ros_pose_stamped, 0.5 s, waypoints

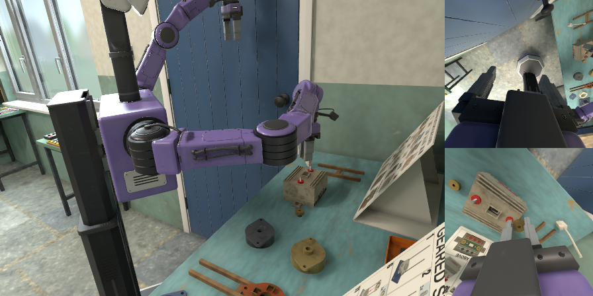R 575 -137 118, 0 0 -100, 13 99 0, 24. L 509 300 503, 0 0 -100, 0 -100 0, 94. Base. Camera 25 -925 543, 29 88 -37, 94 -34 -8
right_pose: {position: {x: 0.5748, y: -0.1375, z: 0.1185}, orientation: {x: -0.063, y: -0.998, z: -0.002, w: 0.002}}
right_gripper: {position: 0.0240}
left_pose: {position: {x: 0.5089, y: 0.2998, z: 0.5029}, orientation: {x: -1.000, y: 0.000, z: 0.000, w: 0.000}}
left_gripper: {position: 0.0940}
base: {forward: 0.0000, left: 0.0000, turn_left: 0.000}

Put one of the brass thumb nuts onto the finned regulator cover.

right_pose: {position: {x: 0.5779, y: -0.1641, z: 0.1145}, orientation: {x: 0.298, y: -0.955, z: 0.002, w: 0.001}}
right_gripper: {position: 0.0000}
left_pose: {position: {x: 0.5081, y: 0.2995, z: 0.5028}, orientation: {x: -1.000, y: 0.000, z: -0.001, w: 0.000}}
base: {forward: 0.0004, left: 0.0000, turn_left: -0.001}
